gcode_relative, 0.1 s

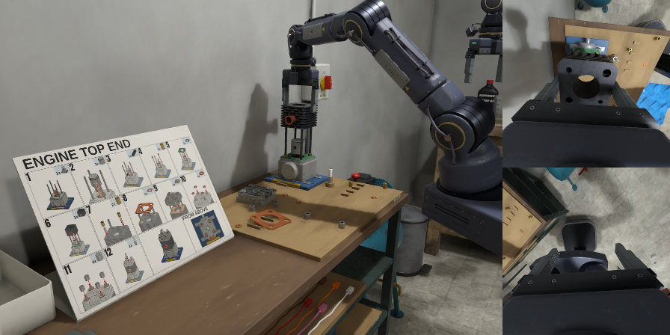R 341 -124 1210, 0 0 -100, 0 -100 0, 110. L 551 405 1114, 0 0 -100, -81 -59 0, 94. Base. Camera -724 959 1298, 92 -28 -27, -29 -96 0

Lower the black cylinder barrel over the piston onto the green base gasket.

T2 G91 G1 X-0.2 Y-0.1 Z-2.1 A0.0 B0.0 C0.0 S80.8
